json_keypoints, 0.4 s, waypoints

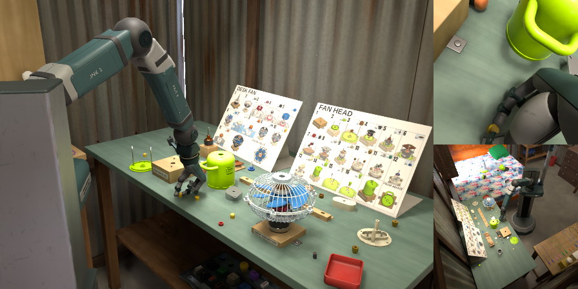R 469 -333 7, -6 47 -88, 32 -83 -46, 9, tips 19 17 125, 21 42 117, 5 40 64. Base. Camera -730 -296 615, 94 -11 -33, -12 -99 0
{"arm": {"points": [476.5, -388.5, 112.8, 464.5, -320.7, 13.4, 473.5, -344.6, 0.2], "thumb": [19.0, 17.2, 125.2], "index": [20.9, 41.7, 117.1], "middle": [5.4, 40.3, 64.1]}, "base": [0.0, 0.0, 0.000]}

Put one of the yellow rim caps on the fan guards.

{"arm": {"points": [473.1, -378.8, 254.7, 461.9, -314.8, 153.4, 468.3, -331.3, 144.2], "thumb": [19.1, 20.9, 124.9], "index": [20.4, 39.9, 116.1], "middle": [5.5, 40.4, 64.2]}, "base": [-0.3, 0.0, 0.000]}
